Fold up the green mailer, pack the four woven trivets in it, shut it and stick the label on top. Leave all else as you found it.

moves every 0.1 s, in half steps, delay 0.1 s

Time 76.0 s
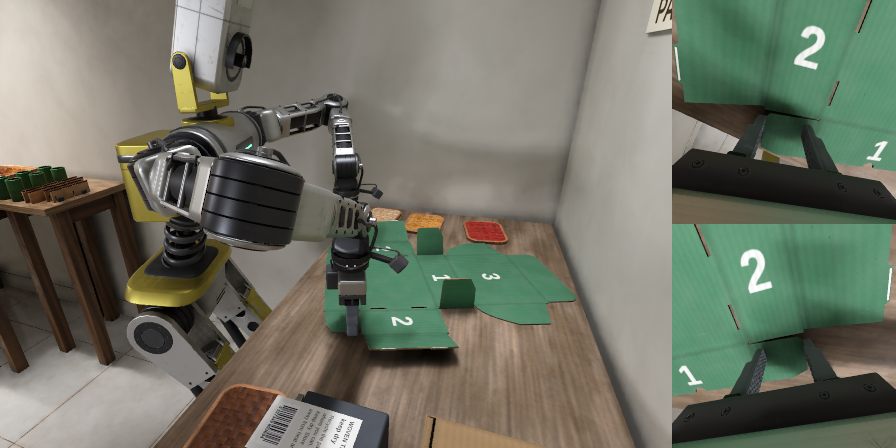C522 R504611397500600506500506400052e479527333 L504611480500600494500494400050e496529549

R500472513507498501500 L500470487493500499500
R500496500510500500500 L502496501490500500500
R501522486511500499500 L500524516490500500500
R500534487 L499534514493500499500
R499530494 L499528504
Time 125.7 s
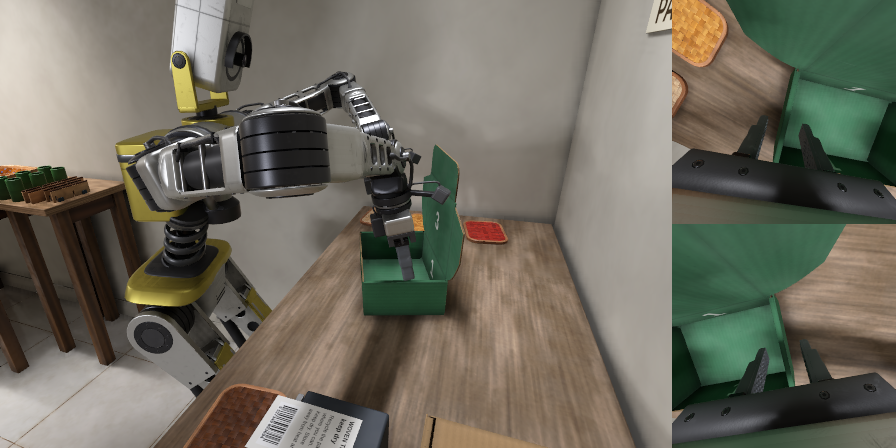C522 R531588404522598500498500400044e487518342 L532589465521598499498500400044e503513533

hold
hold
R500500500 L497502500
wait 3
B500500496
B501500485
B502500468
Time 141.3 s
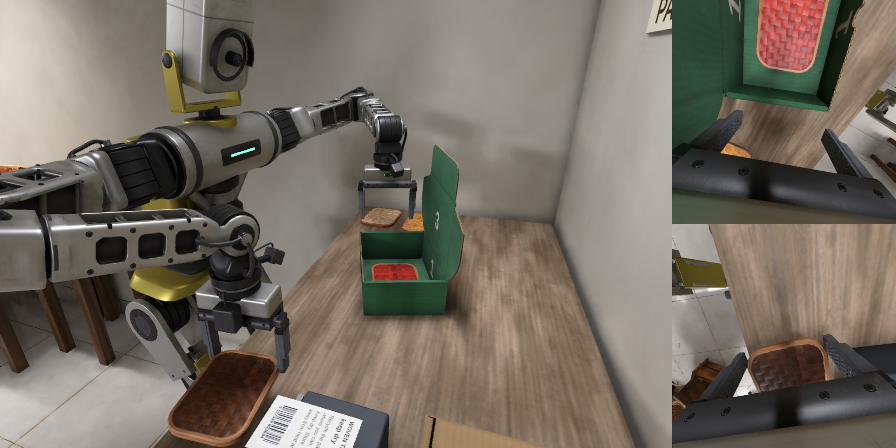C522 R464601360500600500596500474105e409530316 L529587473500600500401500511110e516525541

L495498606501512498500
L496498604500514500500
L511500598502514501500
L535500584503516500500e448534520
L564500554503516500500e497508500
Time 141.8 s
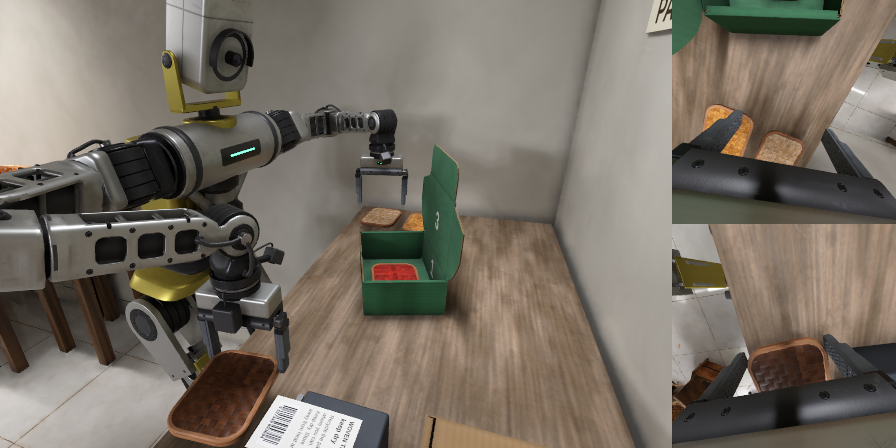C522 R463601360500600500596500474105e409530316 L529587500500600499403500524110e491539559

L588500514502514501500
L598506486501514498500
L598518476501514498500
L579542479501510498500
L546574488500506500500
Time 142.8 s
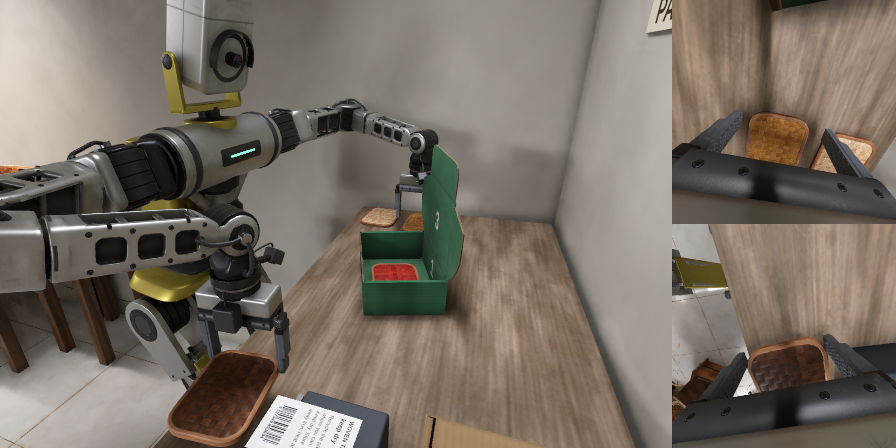C522 R464601360500600500596500474105e409530316 L556601500500600500408500539110e506534551

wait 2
R520478516500524500500 L502524504
R539458534500548500500 L504546508
R546452542500558500500e575462506 L505552509499500502500
R544456541500558500500e571460511 L502540507
R546462539500558500500 L501528506
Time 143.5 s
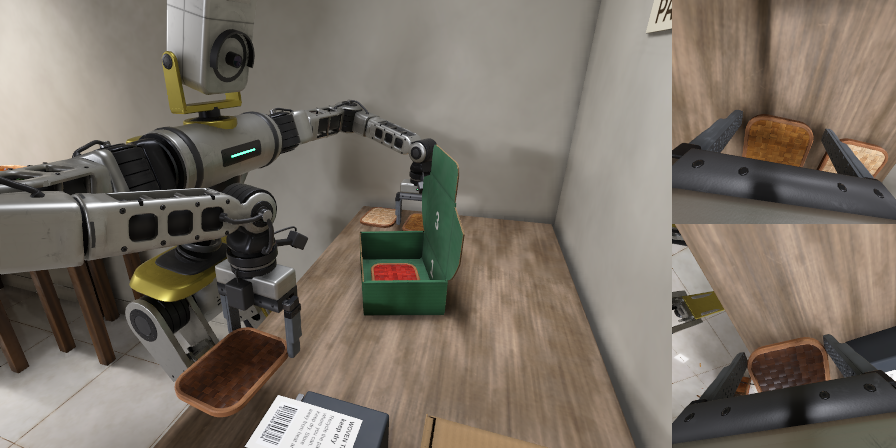C522 R470594366500600499585500448105e420525316 L557608502500600500408500539110e507534550

R547470540500558500500 L502522507
R546480542500558500500 L505514509
R544488541501558498500 L504506511
R544494541501558498500 L502500507
R546498539500558500500e562484529 L500500503500500500460
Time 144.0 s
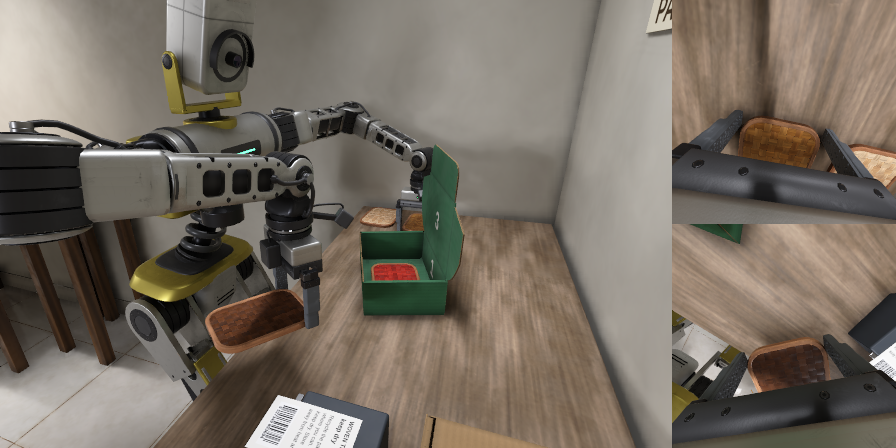C522 R482587377499600500546500411105e438518322 L558613504500600500408500539110e507535550

R546500542500558500500e562482534 L502500501500500500460
R546500542500560500500e558486536 L500500500500500500460
R546502539500560500500e552492534 L500500500500500500490
R547502540500558500500e549492534 L500498500500500500490
R546500542500558497500 L500488500500500500490
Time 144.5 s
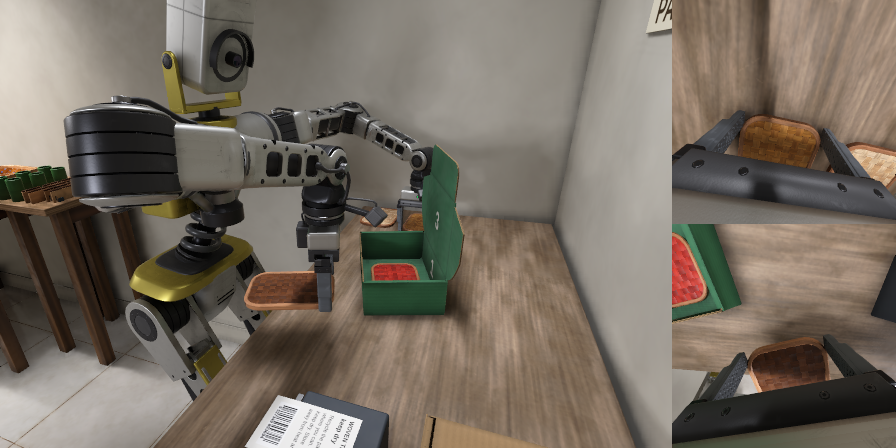C522 R495587388499600500493500400105e455515331 L558613504500600500408500539104e507535550

R546500542498558499500 L500472500
R544500541500558500500 L500448500
R544500541501558498500 L500432500
R546500539501558498500e538494546 L500452500
R547500540500558500500e537494547 L500482500
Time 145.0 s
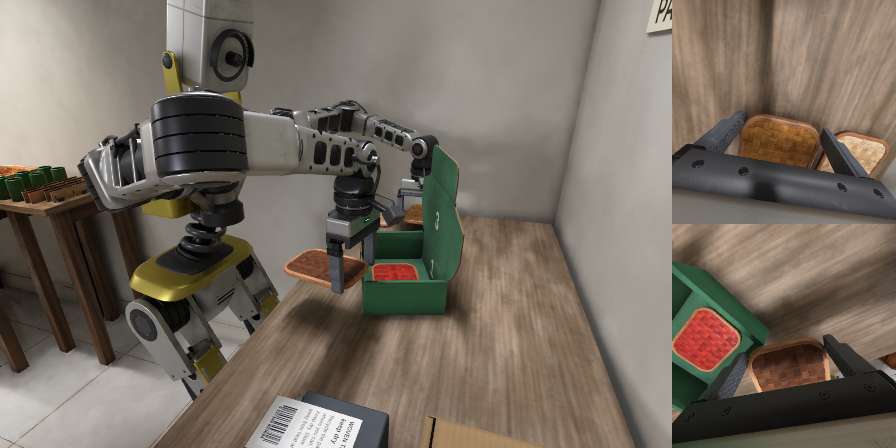C522 R507587399500600500442500418105e467514342 L558603504500600499408500539104e505534552

R546500542500558500500e535496549 L500500500502500501500
R546500542501558498500e532500549
R544500541501558498500e530500549
R546502539500558500500
R547504540500558500500
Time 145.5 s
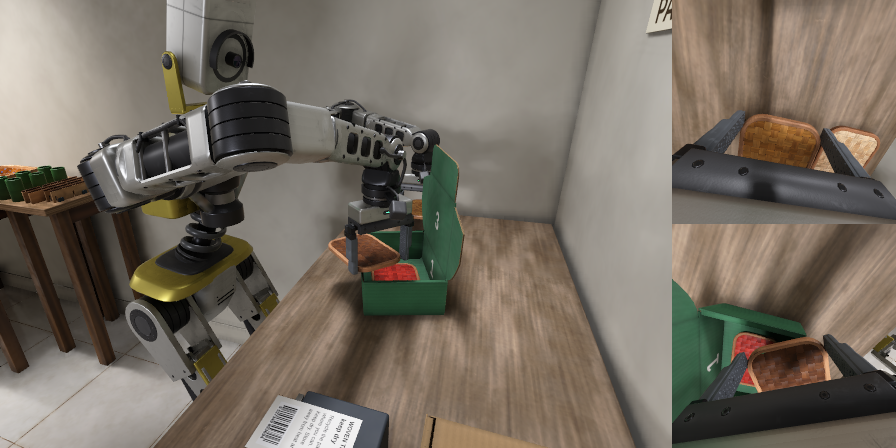C522 R520587412500600500406500465105e478513359 L558601504499600500408499539104e505534552

R546512539500554500500
R535542530501540498500
R525574517500524497500
R513588506e517542521
R506580502500502500500
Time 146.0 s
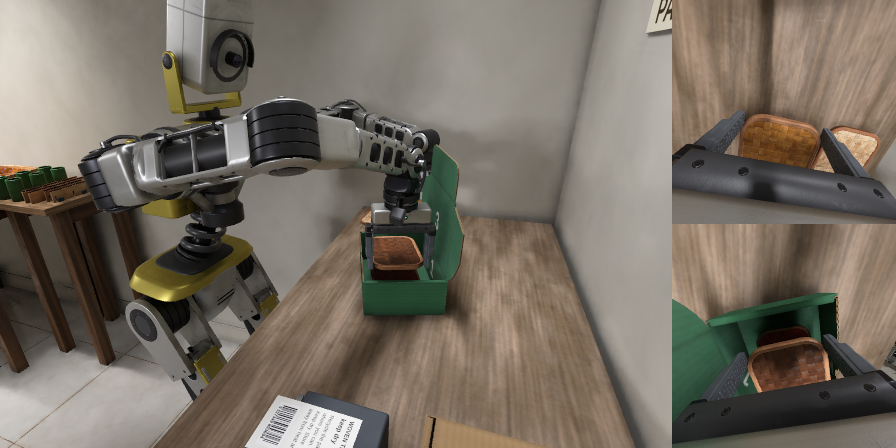C522 R529596419500600500400500501105e484520368 L558601504500600500408500539104e505534552

R503556500
R500534500
R500514500501500498500
hold
hold
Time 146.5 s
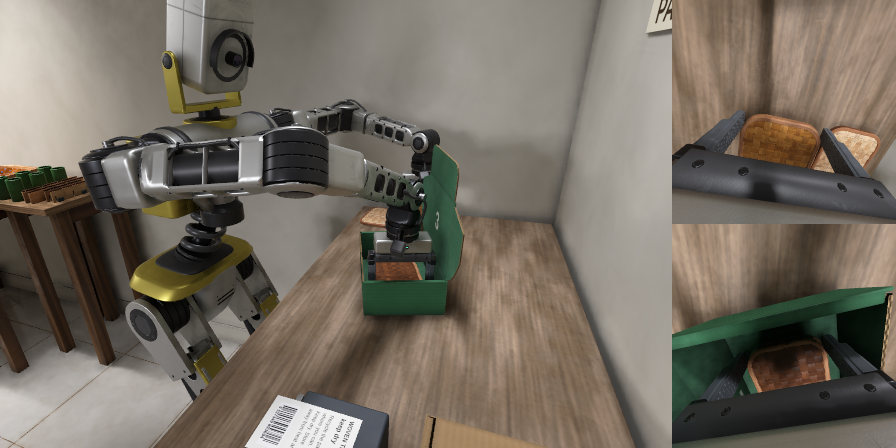C522 R530610420500600500400500502105e486527370 L558601504500600500408500539104e505534552

hold
R501500498500500500510
hold
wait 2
R498498499
R499496494
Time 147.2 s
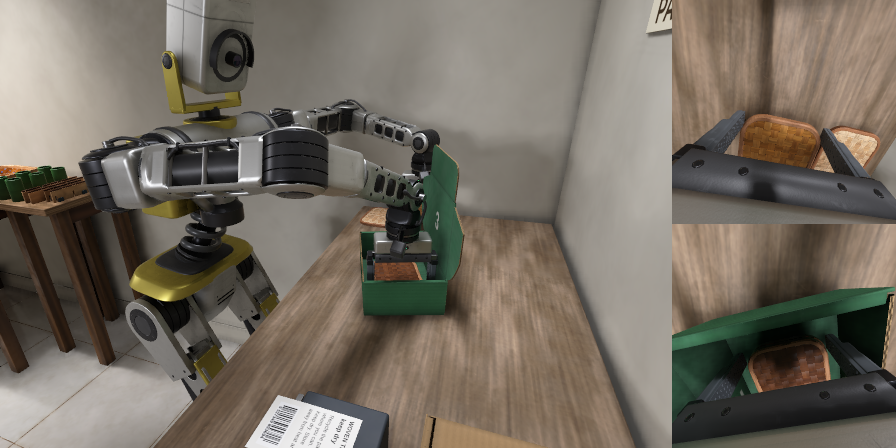C522 R530610419500600500400500502110e486527370 L558601504500600500408500539104e505534552

R499472492
R498432490
R493408489500496500500
R488406486500490500500e481444479
R482428475500474500500e477454471
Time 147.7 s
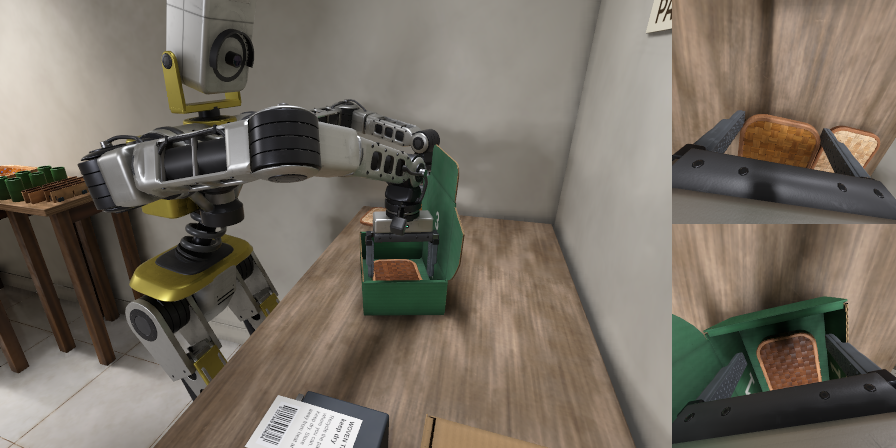C522 R529595417500600500400500500110e483520366 L558601504500600500408500539104e505534552

R472460455500452500500
R468488438499436502500
R469498434499432502500
R469500437500432500500
R467500435502432501500e459502442
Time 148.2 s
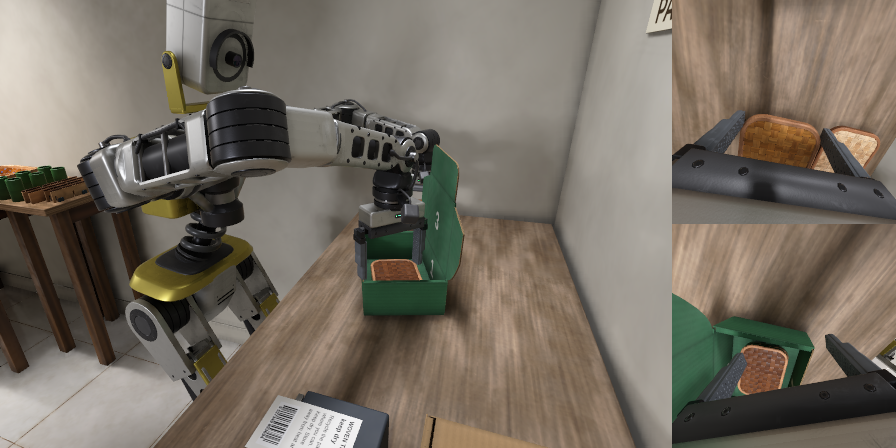C522 R522587403501600500412500452110e476514353 L558601504499600500408500539104e505534552

R466500434499432502500
R467498435499432502500
R467498435499432502500
R467500435500432500500
R469498437500432500500e449508454
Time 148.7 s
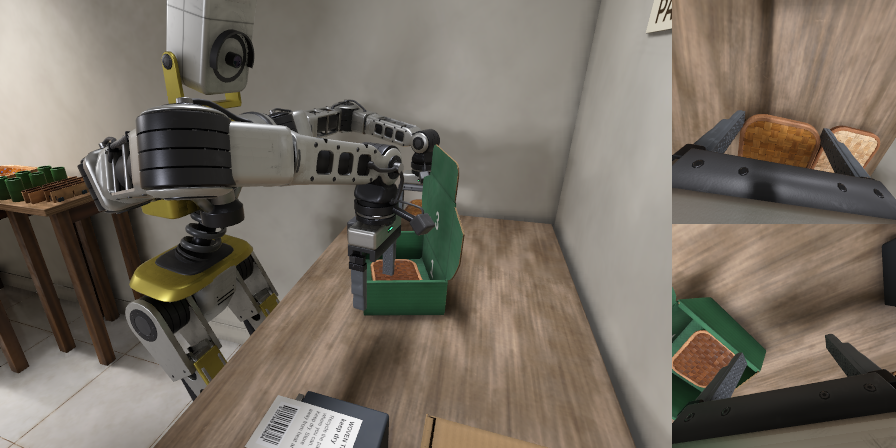C522 R512587384500600500463500407110e461517335 L558601504500600500408500539104e505534552

R472498439499432502500e452504461
R480498448499432502500e461504472
R491500460500432500500e474508482
R509498479500430500500e494506495
R528496497500430500500
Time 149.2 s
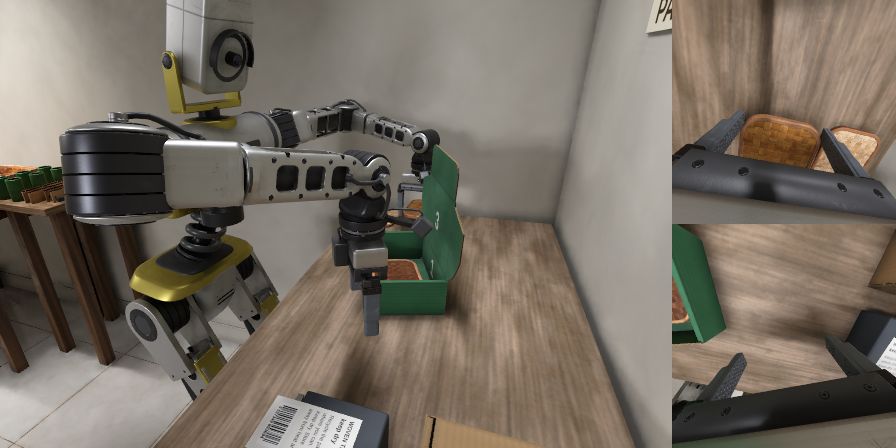C522 R509586372500600500526500403110e452519328 L558601504500600500408500539104e505534552

R546496516499432502500
R557496528500432500500
R548498526498446499500
R524498514498474499500
hold
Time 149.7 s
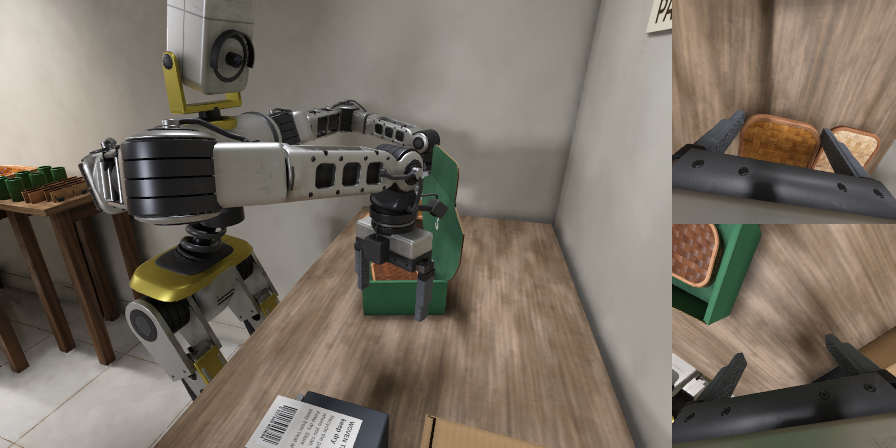C522 R520586376500600500568500427110e461521334 L558601504500600500408500539104e505534552

hold
hold
L494454501500498500500
L483414502500496500500
L448424504500494500500
L413458510500492500500
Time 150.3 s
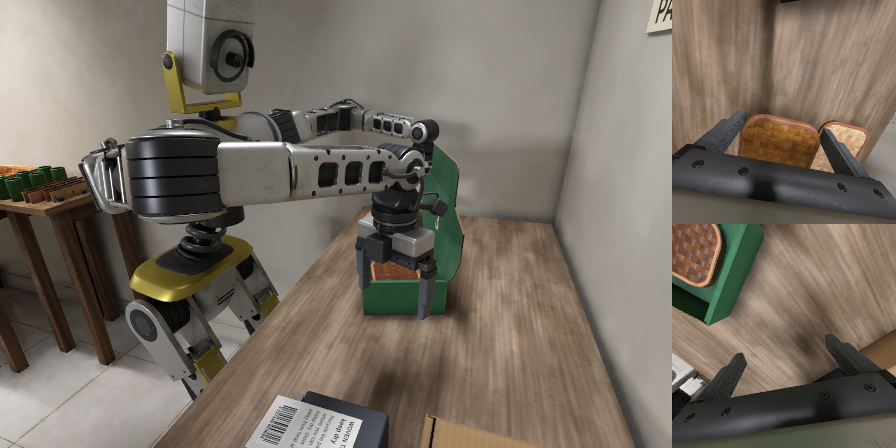C522 R520585376500600500569500427110e462521335 L556592504500600500407500537104e503534553

L394482510500490500500
L393496502502490501500e435534527
L411502467502488501500e470522512
L435502430499488502500
L465502406499488502500
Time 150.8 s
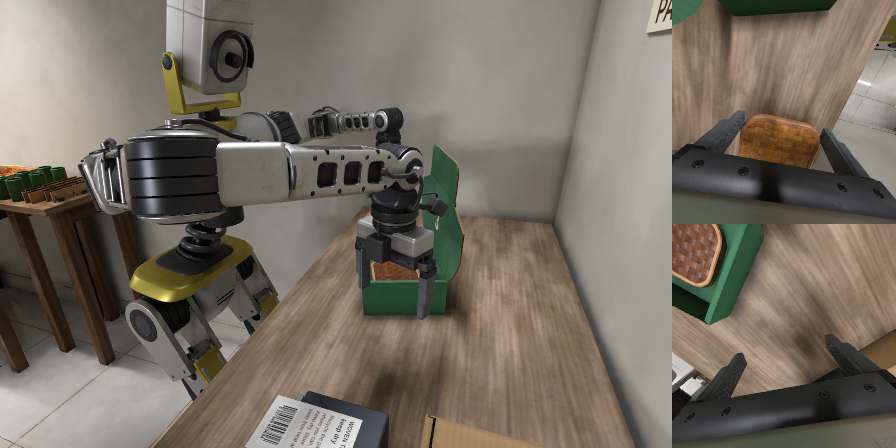C522 R520585377500600500569500427110e462520335 L530586501501600500404501528104e490540559

L488504393500490503500
L500502388499490502500
L502502386499490502500
L502502386500490500500
L502502386500490500500
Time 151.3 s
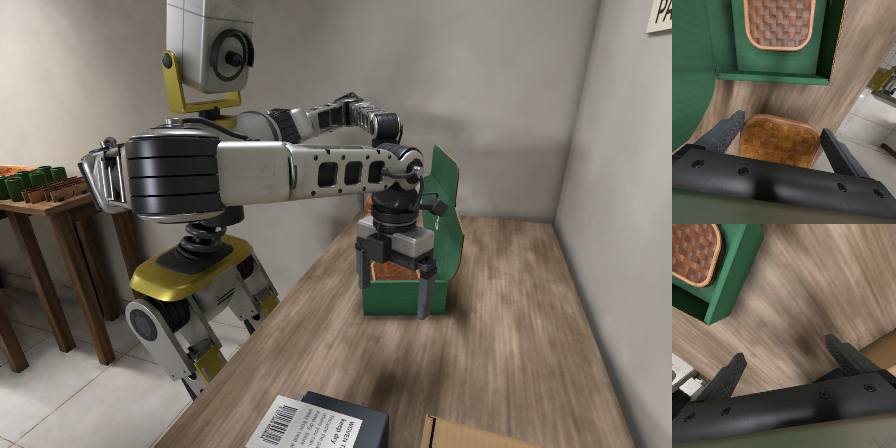C522 R520585376500600500569500427110e462520335 L528587476500600500402500519104e512528546

L503502384498490499500e572462391
L503502384497490500500e559466388
L503502387497490500500
L503502387500490500500
L502502386500492500500
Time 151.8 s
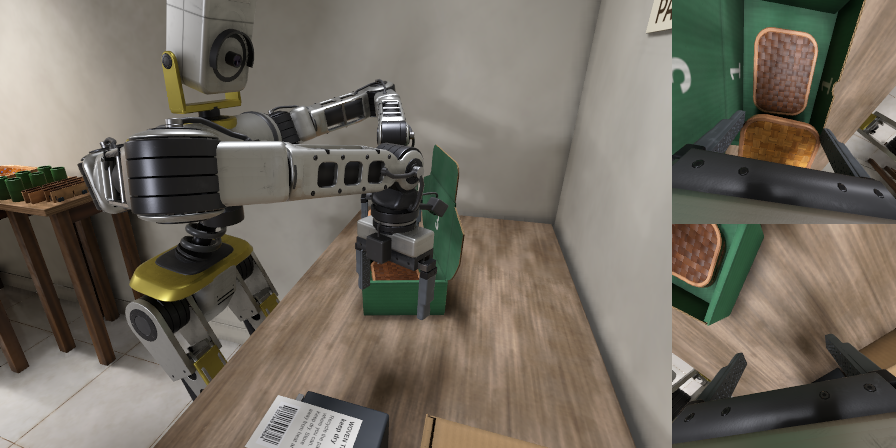C522 R520586376500600500569500427110e462521335 L529587446500600500400500510104e530519517

L501506390500492500500
L504532411498492499500e511508409
L507560437498494499500
L509578466
L506580489
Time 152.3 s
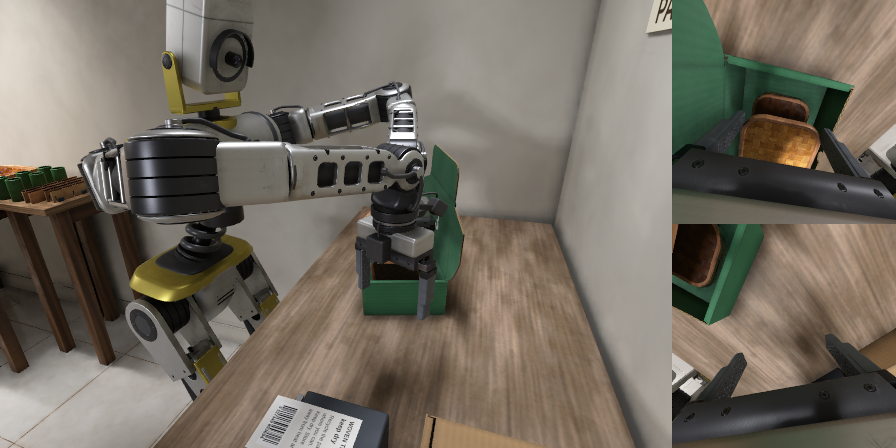C522 R520586376500600500569500427110e462521335 L530594421500600501400500503104e535521490

L503560500
L502534501
L502516501
L502506501500500500510
hold
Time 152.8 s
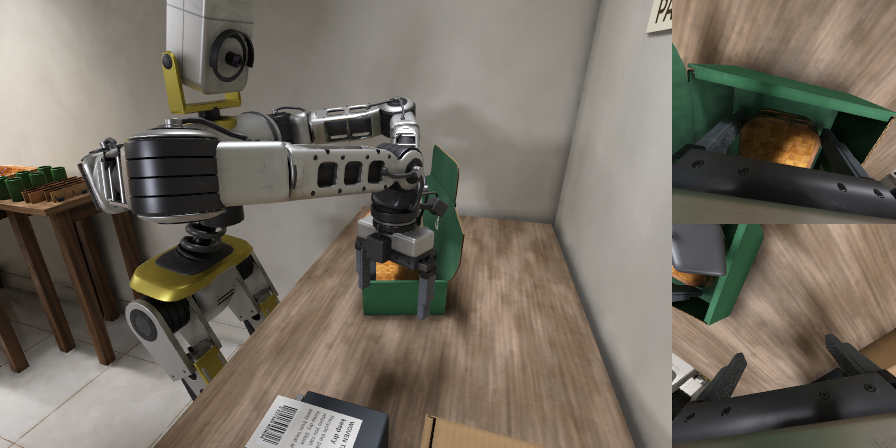C522 R520585376500600500569500427110e462521335 L531607419500600500400500503104e536528487

hold
hold
hold
L498496496
L499488492
L498452490e497474497
